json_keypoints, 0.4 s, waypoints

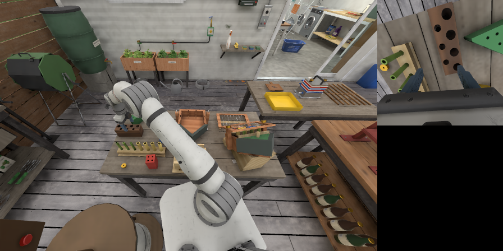R 644 351 143, -1 0 -100, 89 -46 -1, 74. Base. Head -17 50. Camera -2 128 789, 62 -19 -76, -29 -96 0
{"arm": {"points": [645.5, 351.1, 263.4, 602.6, 372.6, 143.7, 686.3, 329.8, 143.0]}, "base": [0.0, 0.0, 0.000], "head": [-0.299, 0.868]}

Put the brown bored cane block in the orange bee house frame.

{"arm": {"points": [687.0, 378.2, 222.1, 642.0, 393.0, 102.3, 731.6, 364.7, 102.0]}, "base": [0.2, 0.0, 0.000]}
